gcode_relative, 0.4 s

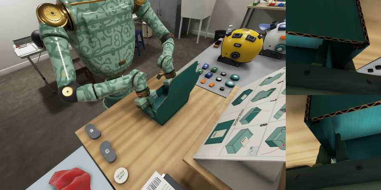R 486 -103 40, 47 -2 -88, 4 100 0, 9. L 493 125 29, 48 6 -88, 4 100 9, 20. Base. Camera 769 -421 591, -53 49 -69, 72 69 -7

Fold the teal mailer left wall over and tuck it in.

T1 G91 G1 X0.0 Y0.0 Z0.0 A0.0 B0.0 C0.0 S6.5
T2 G91 G1 X-0.1 Y0.3 Z-2.2 A0.2 B-0.2 C0.1 S9.2
